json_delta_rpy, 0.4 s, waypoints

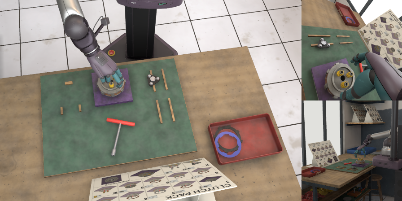R 481 -116 935, -1 0 -100, 65 76 -1, 86, tips 15 -4 124, 23 97 125, 6 98 125, -10 40 66, -22 39 60. Base. Camera 1056 -9 1949, -42 4 -90, 0 100 4

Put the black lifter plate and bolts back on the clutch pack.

{"arm": {"position": {"x": -6.3, "y": 26.5, "z": 72.8}, "rotation": {"roll": 0.0, "pitch": 0.0, "yaw": -19.7}, "grip": 0.62, "thumb": {"thumb_x": 0.0, "thumb_y": 12.0, "thumb_z": 0.0}, "index": {"index_x": 0.0, "index_y": -14.8, "index_z": 0.2}, "middle": {"middle_x": 0.0, "middle_y": -14.2, "middle_z": 0.1}, "ring": {"ring_x": 0.0, "ring_y": -0.1, "ring_z": 0.0}, "little": {"little_x": 0.3, "little_y": 0.0, "little_z": 0.0}}, "base": {"forward": 0.0, "left": 0.1, "turn_left": 0.0}}
